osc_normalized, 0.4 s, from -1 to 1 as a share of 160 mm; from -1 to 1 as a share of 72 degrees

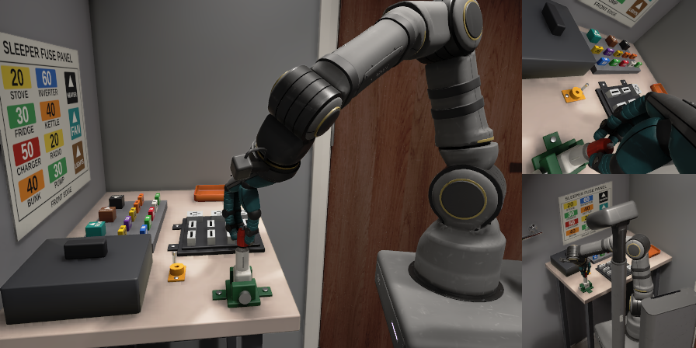R 408 152 977, 0 0 -100, 68 -73 -1, 12, tips 12 26 104, 21 50 105, 5 51 106. Base. Camera 314 629 1188, 14 -96 -24, -99 -15 2

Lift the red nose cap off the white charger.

[0.002, 0.000, 0.002, -0.001, -0.001, 0.446, 1.00, 0.000, 0.000, 0.000, 0.000, 0.000, 0.000, 0.000, 0.000, 0.000, 0.000, 0.000, 0.000]
